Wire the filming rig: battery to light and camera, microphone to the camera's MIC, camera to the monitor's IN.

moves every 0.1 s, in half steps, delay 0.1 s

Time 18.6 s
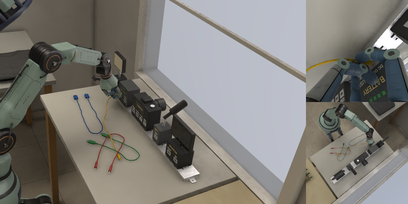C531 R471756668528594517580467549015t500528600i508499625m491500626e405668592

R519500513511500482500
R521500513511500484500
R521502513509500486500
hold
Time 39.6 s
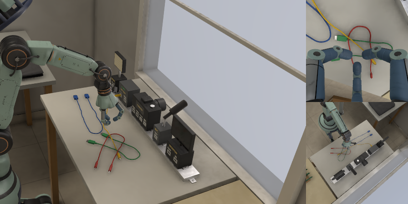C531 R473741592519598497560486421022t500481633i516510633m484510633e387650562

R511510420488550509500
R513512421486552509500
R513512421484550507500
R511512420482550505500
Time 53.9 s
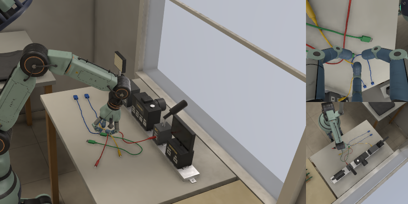C531 R464747585470595510412468535022t500481633i516509633m484510633e403657563

R484534505506476508500
R494528502502490504500
R500516500
R500506500
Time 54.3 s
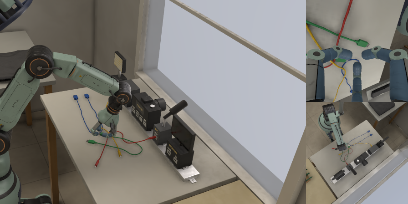C531 R461753585463593508410462520022t500481633i516509633m484510633e407659565

hold
hold
Rt500506504
Rt500515504
Rt500521495
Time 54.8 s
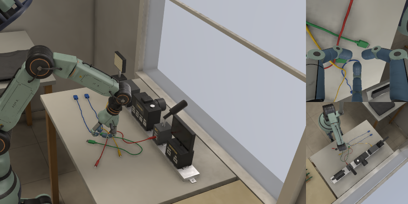C531 R461753585463593508410463520021t500482634i516509633m484510633e407659565

Rt500526484
Rt500525481
Rt500522479
Rt500518480
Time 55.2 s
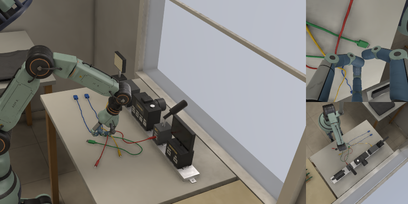C531 R461753585463593508410463520016t500511623i516509633m484510633e407659565

Rt500511485
hold
hold
R510504496t500500498
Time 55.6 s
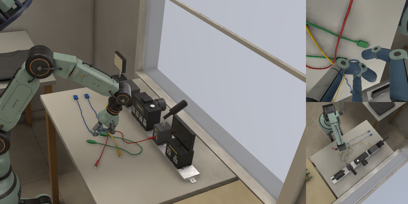C531 R461753585463593508410463520028t500528603i516509633m484510633e407659565

R522510491
R541518484500498500500t500499500
R551524480t500500501
R543532484
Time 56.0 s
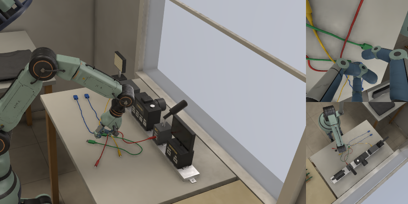C531 R466755584463593508409462520028t500528601i516509633m484510633e411662565

R526538489
R510538494t500500498
R498534500t500499497
R484520505
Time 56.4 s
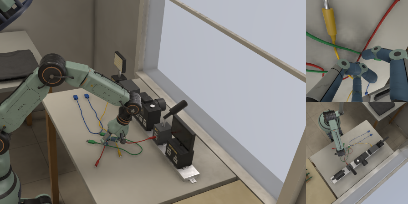C531 R472763581463593508409462520028t500528602i516509633m484510633e419667565

R472506507
R468500507
R468500507t500500501
R470500507t500501502
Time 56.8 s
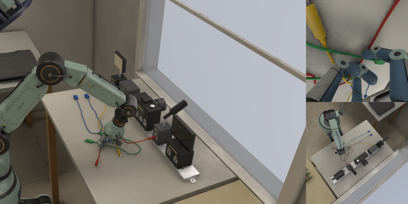C531 R467765582463593508409463520027t500527599i516509633m484509633e416665565

R470500507
R472498505t500501502
R476498503
R486500501t500500499
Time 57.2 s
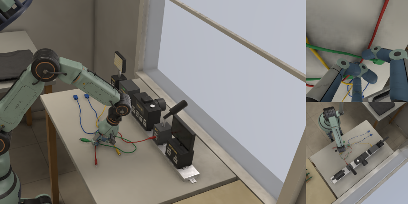C531 R461765583463593508409463520028t500528602i516509633m484509633e412662565

R496500502t500499498
Rt500499498
hold
hold
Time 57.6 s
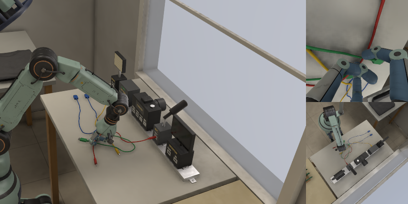C531 R459765584463593508409463520027t500528600i516509633m484509633e410661565

R502488498
R506474496t500500501
R508464490500510496500t500501502
R507462480498522492500t500501502
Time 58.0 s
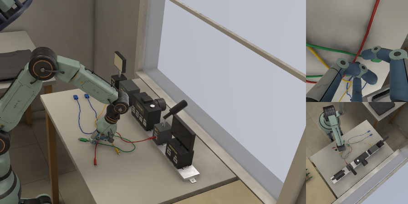C531 R460762583463593508409463520027t500528600i516509633m484509633e410661565

R503468468498536490500
R502478462499546488500t500500498
R502482458501552488500
R500484456502554492500t500499498
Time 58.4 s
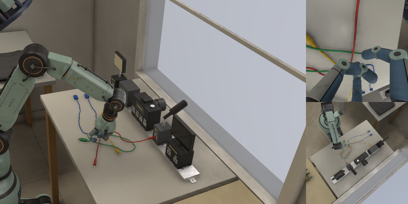C531 R461756578473595515414469542028t500528602i516509633m484509633e402656562

R500486456502554496500
R500488456504554500500
R500490456506552504500t500500501
R502492456506552508500
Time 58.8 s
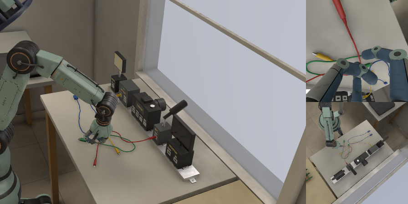C531 R461753569485596526437471572027t500528600i516509633m484509633e394652559

R502492458506550510500t500501502
R502496462506544510500
R499506474504530508500
R499514488502514504500t500499499
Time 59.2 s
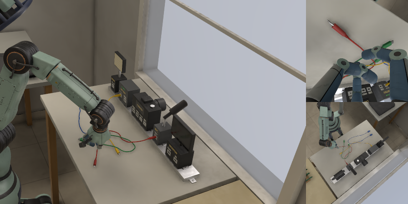C531 R461751560490593535469464588028t500528602i516509633m484509633e394652557

R500512496502506502500t500499498
hold
hold
hold
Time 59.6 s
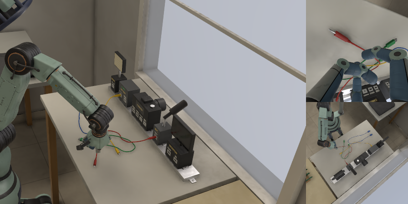C531 R461753558491592537477462590027t500528600i516509633m484509633e395653556

R500506500498504500500t500500501
R498514498498510500500
R496526494500520500500t500501502
R496534492500530500500
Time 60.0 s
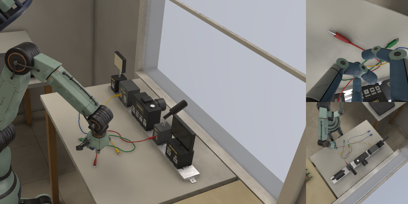C531 R461755558492593536480463591027t500528601i516509633m484509633e395653556

R498540492498526500500
R498538494498518500500t500500498
R498530496t500499498
R500520500
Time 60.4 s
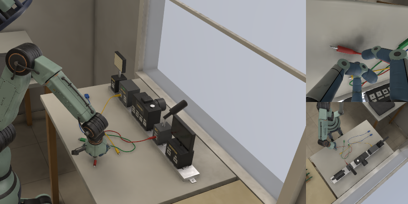C531 R461763557498593537496463593028t500529602i516509633m484509633e396653556

R500512500
R500504500
hold
Rt500500501
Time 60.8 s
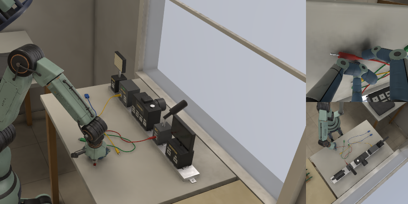C531 R461766556499593537497463593027t500528600i516509633m484509633e398654555

Rt500501502i493496502m507496502
Rt500501502i493496501m508495500
Ri488493491m512493491
Rt500500498i489493490m512493490
Ri489493490m511493490
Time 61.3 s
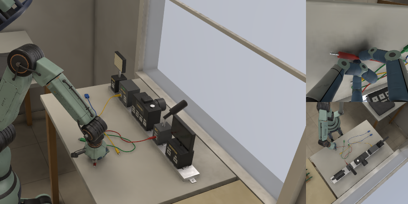C531 R461765556499593537497463593017t500528602i509506633m492505632e398654555

Rt500499498i490494489m510495489
Ri489496489m511496489
Ri488497489m512497489
Rt500500501i488498489m512498489
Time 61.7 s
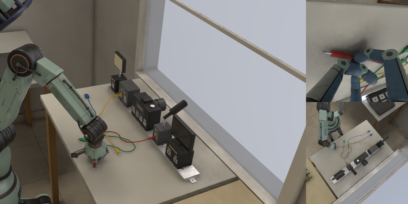C531 R461766556499593537497463593011t500528600i507499626m494499626e398654555

hold
Rt500501502
Ri488499489m512499489
Rm512499489
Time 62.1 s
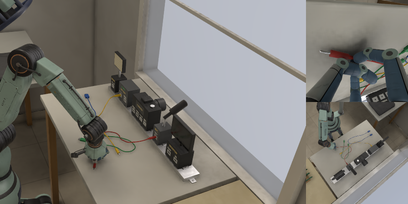C531 R461766556499593537497463593012t500528601i507498625m494498625e398654555

R500498500t500499498
R498492500m512499489
R496486500i488499489
R494474500
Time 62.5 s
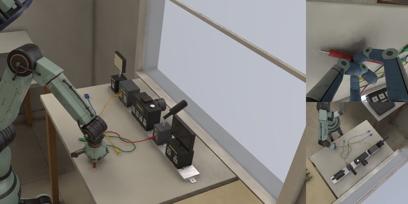C531 R461765556499593537497463593012t500528600i507498625m494497624e397653556

R492464502
R494470502t500500501m512499489
R496480500t500501501
R498490500502500500500t500501502
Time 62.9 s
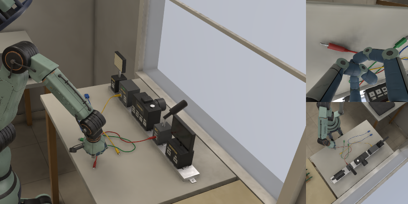C531 R459759557499593537497463593012t500527600i507497624m494497623e393652557

Rt500501502i487500489m512500489
hold
Rt500499498
R500500498t500489511i504506508m497507508
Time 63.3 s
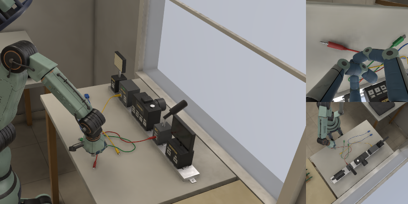C531 R459757557499593537497463593013t500529602i507497623m494497623e392651557

R504496492500502500500t500463528i511509509m490511510
R509492482500504500500t500459529
R513488471500504500500i506508504m492507504
R516486463500506500500t500481508m497504501
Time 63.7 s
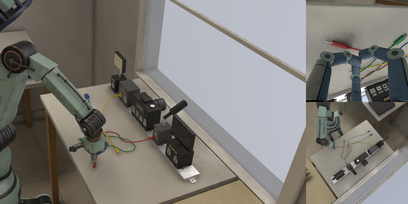C531 R460756554500593537499463593010t500494628i516505632m486506632e392652556

R513488469t500492502
R511490476500504500500
R507494488
R502498496
